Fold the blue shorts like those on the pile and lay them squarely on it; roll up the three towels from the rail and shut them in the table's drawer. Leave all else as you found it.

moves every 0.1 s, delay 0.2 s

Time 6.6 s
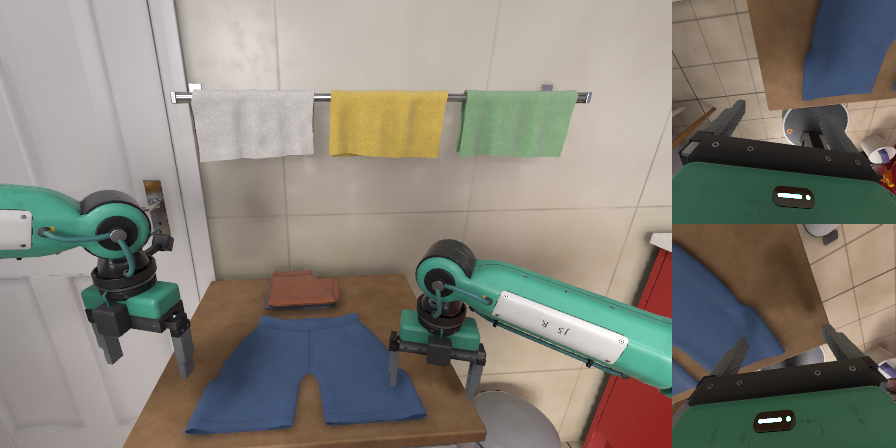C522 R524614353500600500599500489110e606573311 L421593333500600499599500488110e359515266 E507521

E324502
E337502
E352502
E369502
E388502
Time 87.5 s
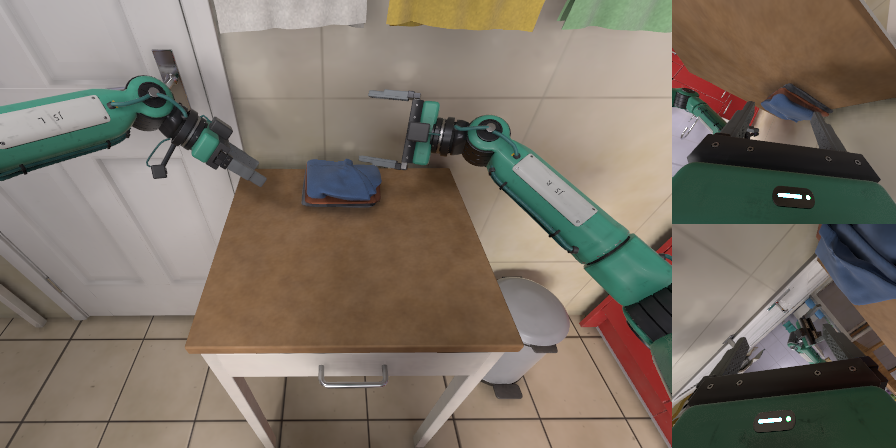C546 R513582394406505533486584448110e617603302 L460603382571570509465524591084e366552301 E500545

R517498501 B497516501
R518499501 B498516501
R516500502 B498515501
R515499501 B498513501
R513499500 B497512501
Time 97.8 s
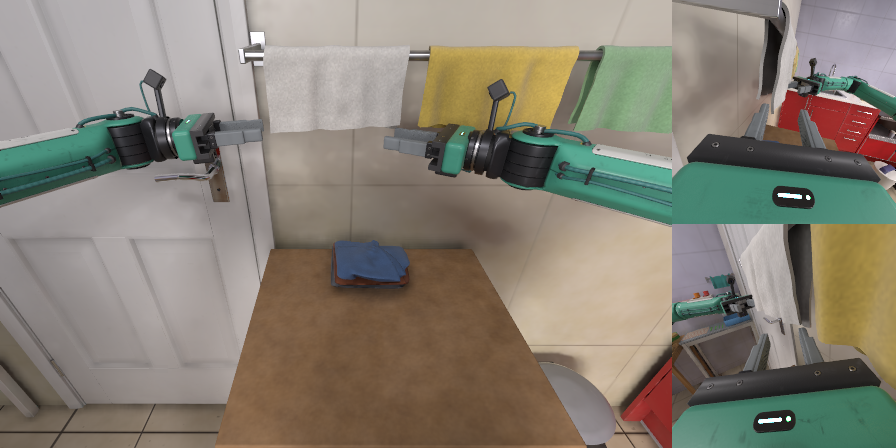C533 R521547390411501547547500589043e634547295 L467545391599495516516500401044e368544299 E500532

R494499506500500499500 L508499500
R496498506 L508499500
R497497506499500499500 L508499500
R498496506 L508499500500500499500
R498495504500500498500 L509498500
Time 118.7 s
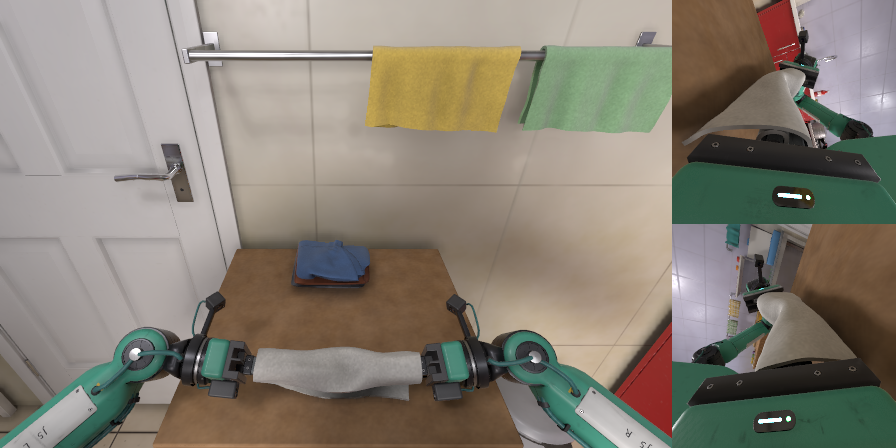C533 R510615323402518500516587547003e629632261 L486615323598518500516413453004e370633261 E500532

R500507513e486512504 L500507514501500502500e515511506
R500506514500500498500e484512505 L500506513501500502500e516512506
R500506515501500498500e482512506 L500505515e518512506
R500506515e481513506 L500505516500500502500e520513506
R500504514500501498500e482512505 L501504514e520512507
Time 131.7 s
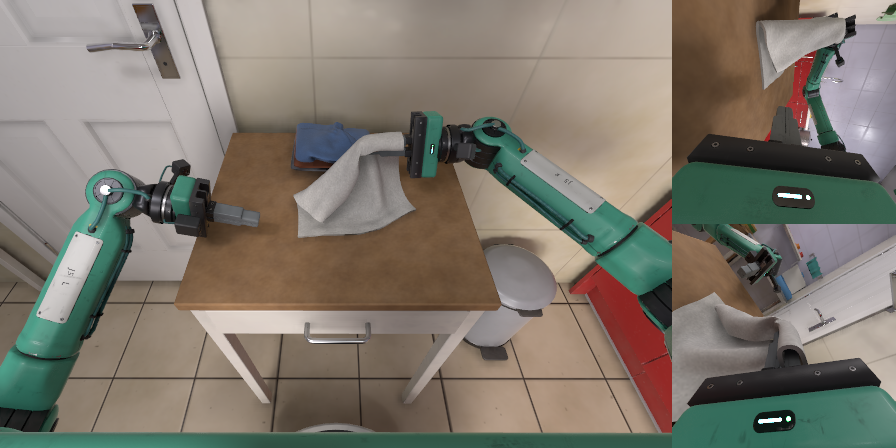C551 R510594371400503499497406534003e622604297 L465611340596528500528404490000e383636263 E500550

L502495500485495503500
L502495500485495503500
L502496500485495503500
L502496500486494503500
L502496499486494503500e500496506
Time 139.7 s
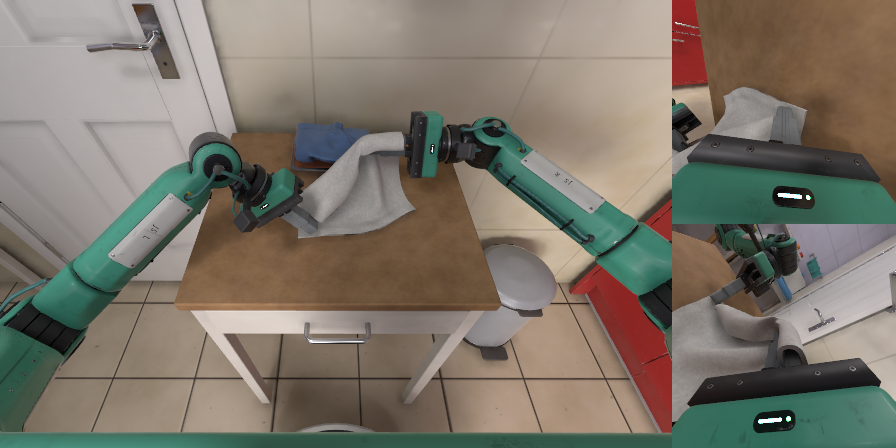C551 R510594371400503499497406534003e622604297 L488624346564577501423564500000e388621292 E500550

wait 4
L500500498
R500500498499500500500 L499500496499501500500
R499501497498500499500 L497501492
R499503496497500499500 L496500488
R499503495496500499500 L496500485
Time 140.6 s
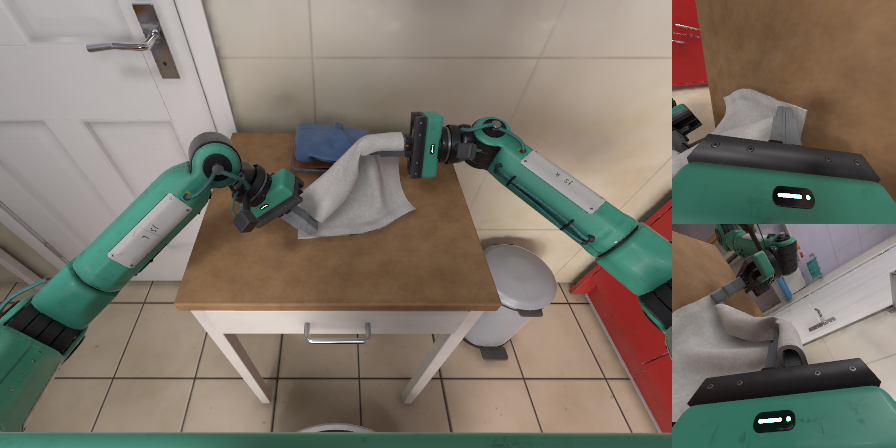C551 R510594370400503499497406535003e622604297 L488624345564577500423564500000e387621292 E500550

R499504495495500499500 L495501484
R499504495495500499500 L494501483
R499503495495500499500 L494500482
R499504494495501499500 L495500483
R499504494495501499500 L495501483
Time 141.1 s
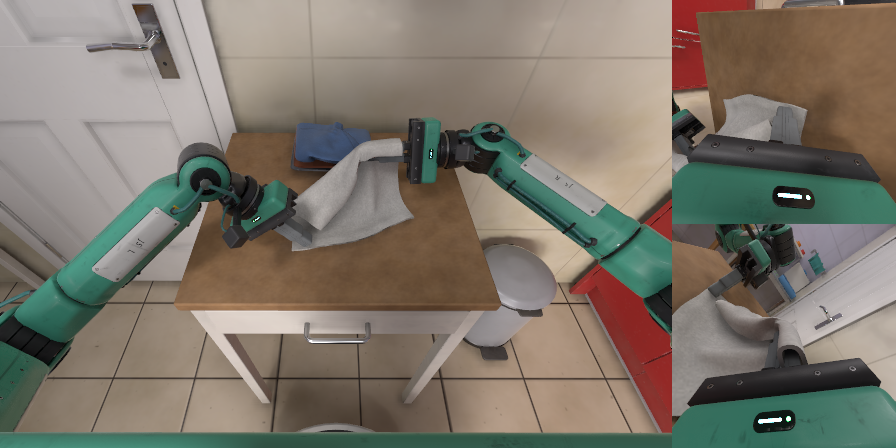C551 R510597368400505499495409542003e623603296 L485624337564577500423564500000e384622288 E500550

R500504495495500499500 L495501483
R499503495496500499500 L495501483
R499503495496500499500 L495501483
R499504495495500499500 L494501482
R499504495495501499500 L494501482
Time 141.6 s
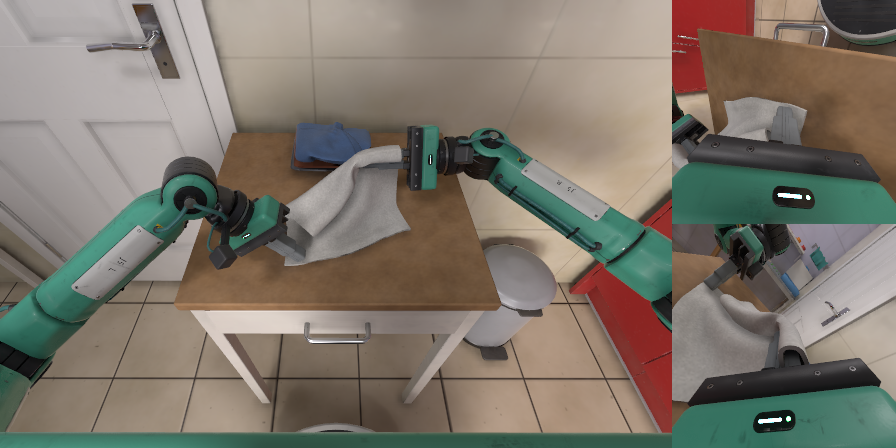C551 R509599366400507499493414550003e625603295 L483624328565576500424565500000e378622282 E500550

R499504495495501499500 L495501482
R500504495495500499500 L495501483
R500504495495500499500 L495502483
R499504495495500499500 L495502483
R498503495496501499500 L494501483
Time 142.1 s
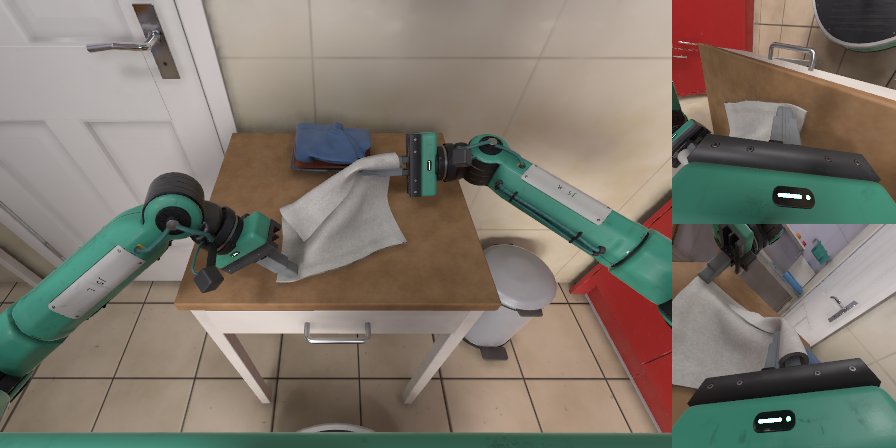C551 R509601364400509499492418557003e626602294 L480624321564576500424564500000e374622278 E500550

R499503495496501499500 L495502484
R499503496496500500500 L496502485
R500502497497500500500 L497502489
L498502493
hold
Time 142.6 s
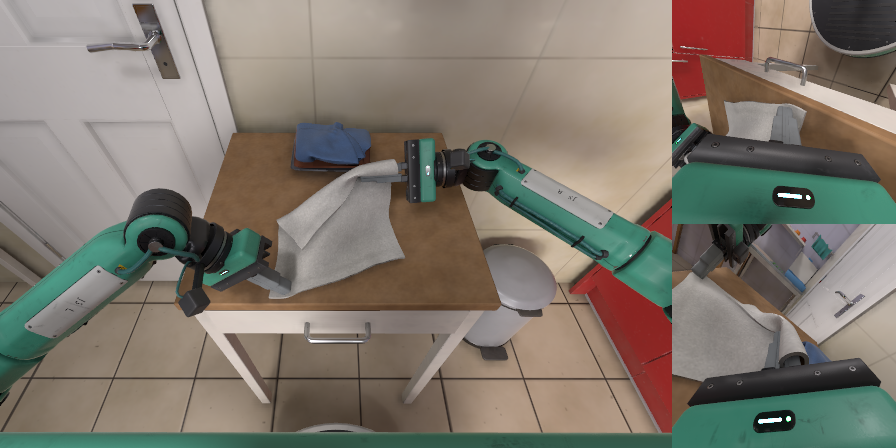C551 R509604362400510499492423564003e627602293 L478624313565576500424565500000e370621272 E500550

R500499499
hold
hold
R500499499500500500510
R500499499500500500507
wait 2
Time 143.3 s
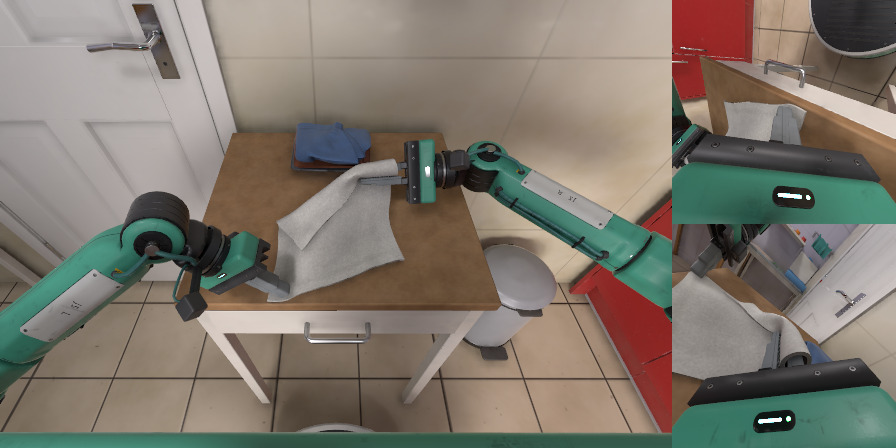C551 R509604362401510499492423564010e627602293 L478624313565576500424565500000e369621272 E500550

hold
hold
R501499500
R502499499
R505499499
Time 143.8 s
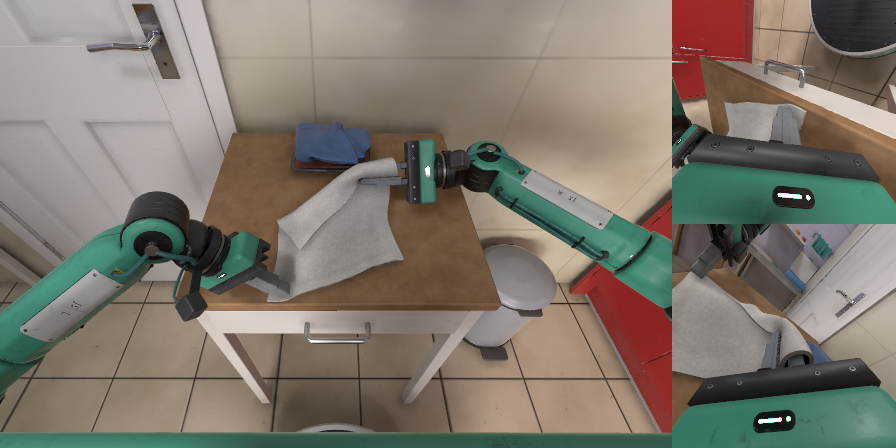C551 R509604362401510499492423564010e627602293 L478624313565576500424565500000e369621272 E500550

R508499499501500499500
R512499500502500498500
R516499499503500498500
R519499499503500498500
R522499499504499497500
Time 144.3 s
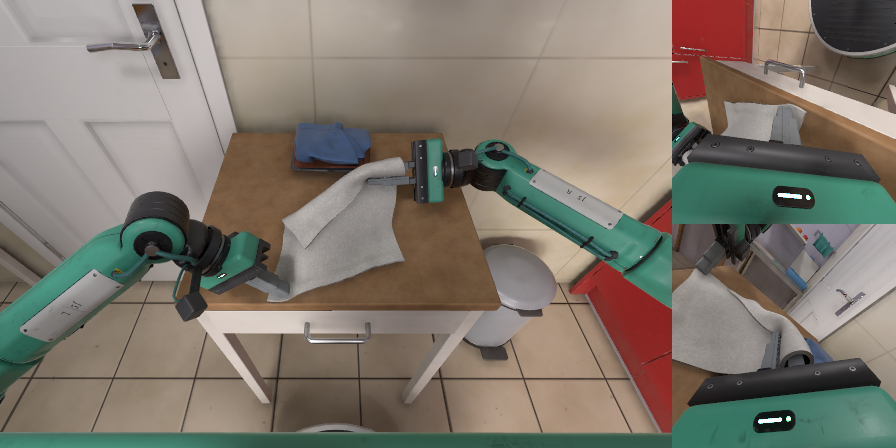C551 R514604362401512500490422562010e630600291 L478624313565576500424565500000e369621272 E500550

R522498499504499496500
R522499500505499496500
R521499500505499496500
R520499500505499496500
R517498500506500495500
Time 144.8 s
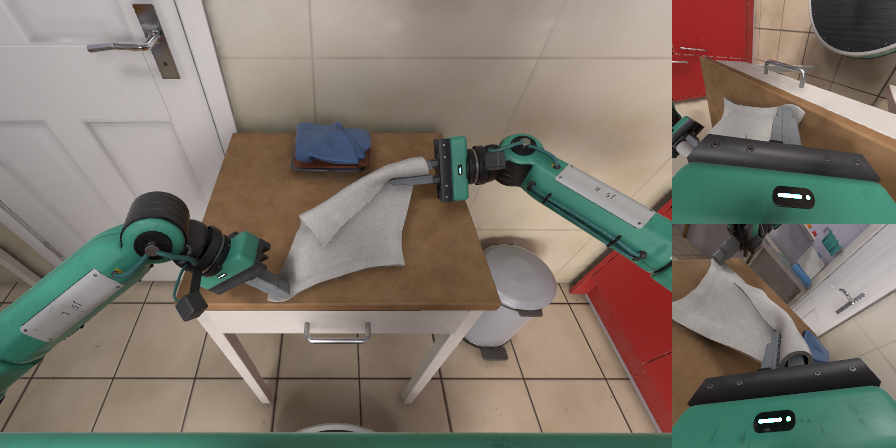C551 R524604362402517499485419556010e634597288 L478624313565576500424565500000e369621272 E500550

R513498501506500495500
R510499501506499495500
R507500500506499494500
R506500498507499493500
R506500497508498492500
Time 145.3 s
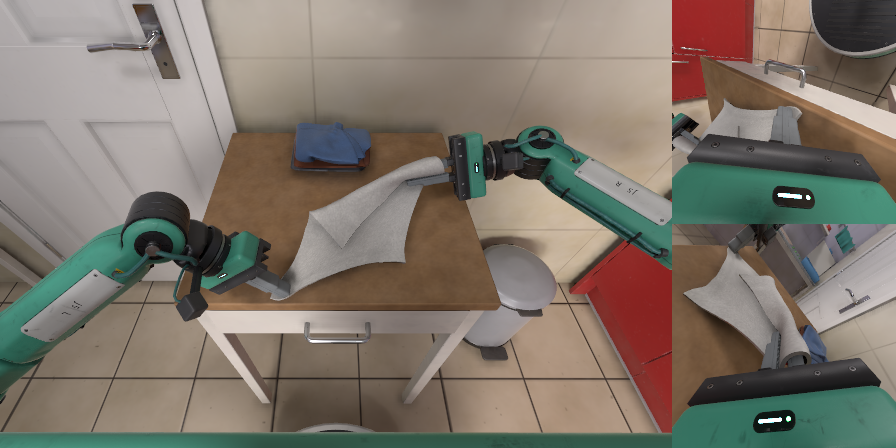C551 R530604361403526499477415548009e638593286 L478624313565576500424565500000e370621272 E500550

R506501496509498491500
R505502494509497490500
R504503493510497489500
R504504493510496488500
R504504492510496488500
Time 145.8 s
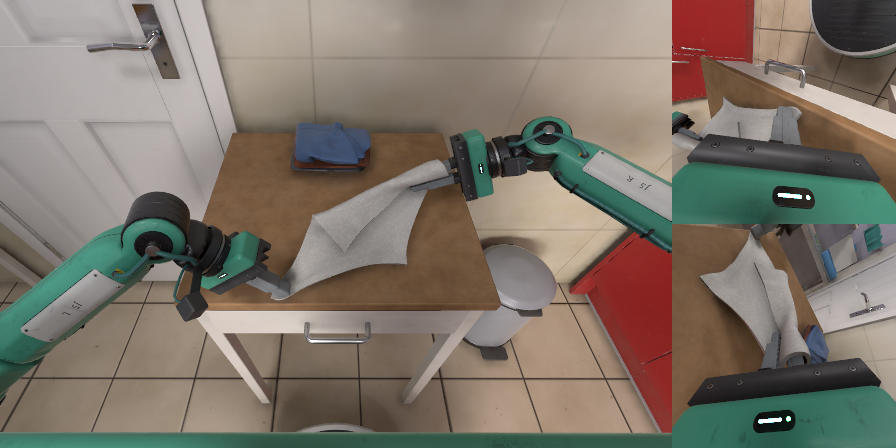C551 R532606359408540499462414534009e640589286 L478624313565576500424565500000e370621272 E500550

R503503493509496489500
R502502494507496491500
R501501496505497494500
hold
R501500499501500498500
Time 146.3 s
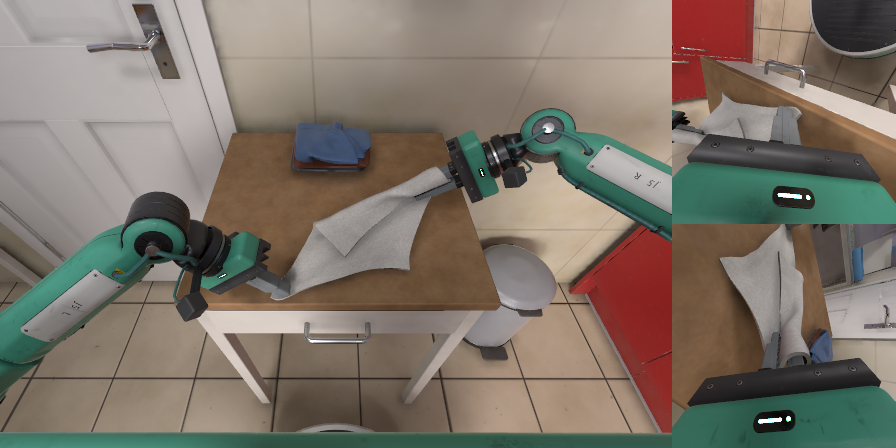C551 R533608355417555499445418518009e641584286 L478624313565576500424565500000e370621272 E500550

hold
hold
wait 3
R500499501500501499521
R498500502499502498500
R494501502497503496500
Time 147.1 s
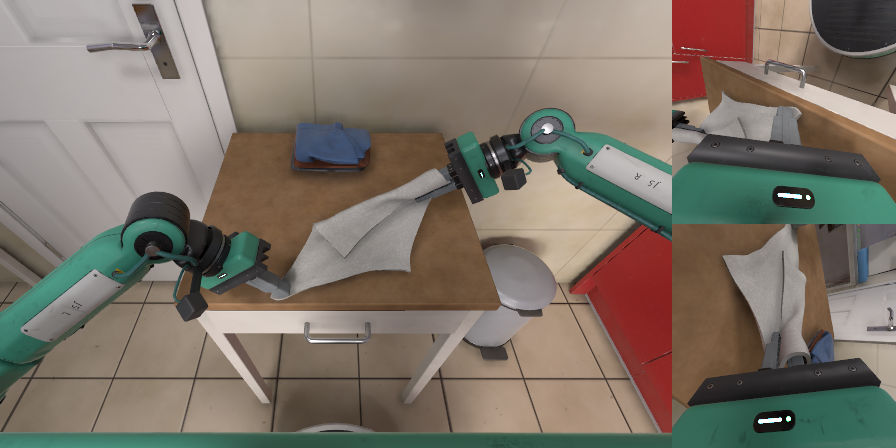C551 R533608354418557499444419517009e641583286 L478624313565576500424565500000e369621272 E500550

R490503502494504494500
R487503503493505492500
R487504504493506491500
R487504503494506490500
R488504503494506490500
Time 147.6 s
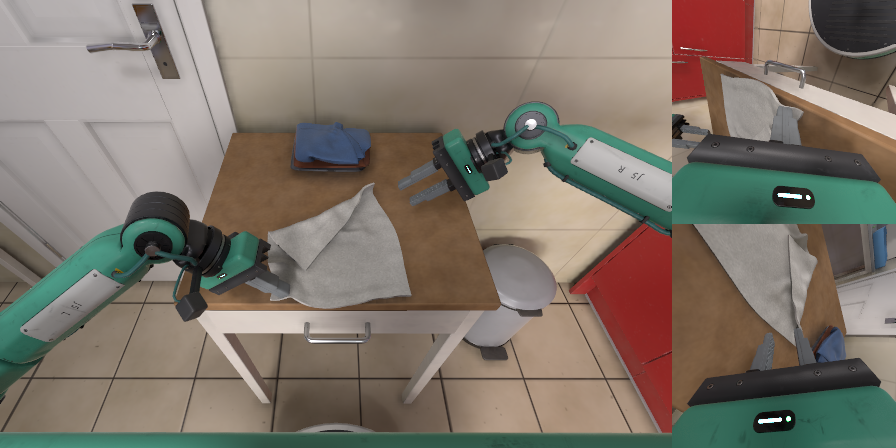C551 R528610356425566499437428530030e637581293 L478624312565576500424565500000e369621272 E500550

R489503503495506490500
R491502503495505489500
R493501503496505489500
R494502503497504489500
R496501503498503489500
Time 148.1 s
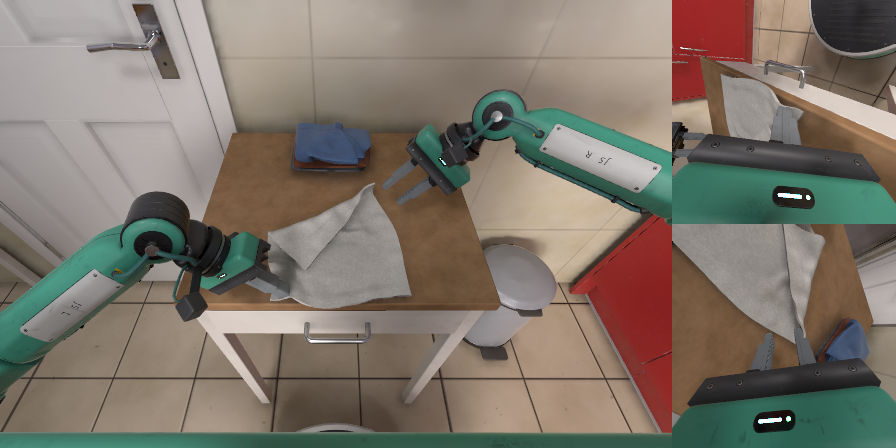C551 R523612358439579499428445543030e631576302 L478624312565576500424565500000e369621272 E500550

R497500503498503488500
R498499503499503486500
R499499503499502485500
R499499503499501484500e479481519
R500499503500501483500
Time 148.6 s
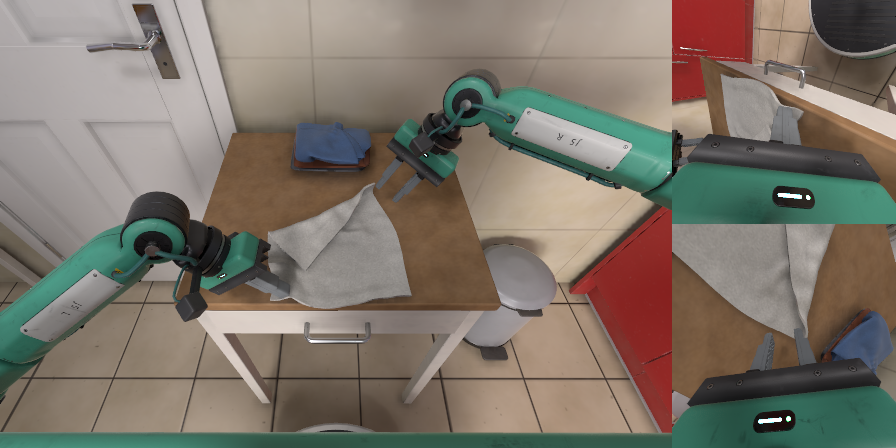C551 R522613360459591500420464548030e623569310 L478624312565576500424565500000e369621272 E500550

R500499502500501484500
R500499502500501486500
R500499501500501490500
R500498500500500494500
R501496500
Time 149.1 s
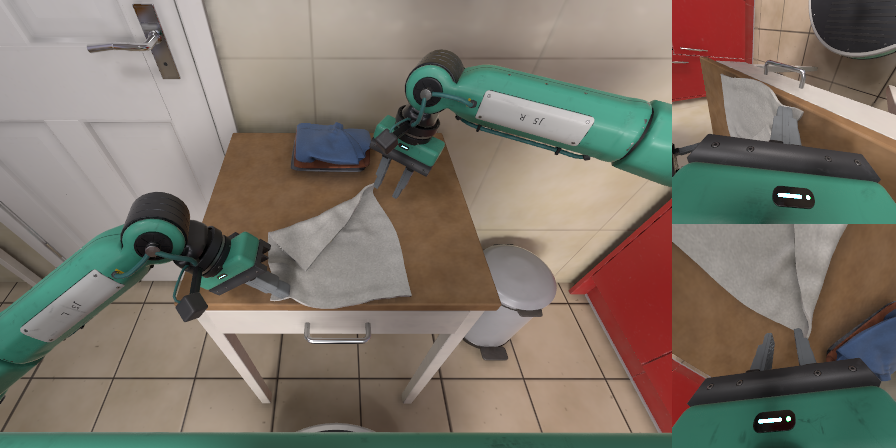C551 R522613362482598500414485549030e615562317 L478624312565576500424565500000e370621271 E500550

R501493500
R501489499
R501486499500499500500
R501482499
R501480499501498500500
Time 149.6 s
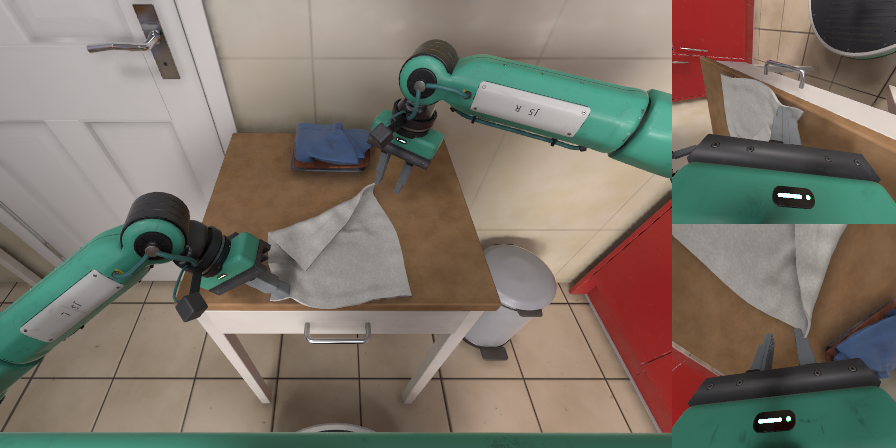C551 R522609362486599500414488549030e613559318 L478624312565576500424565500000e370621271 E500550

R502480499
R502483499500499500500
R501487499500499500500
R500491499
R500495499
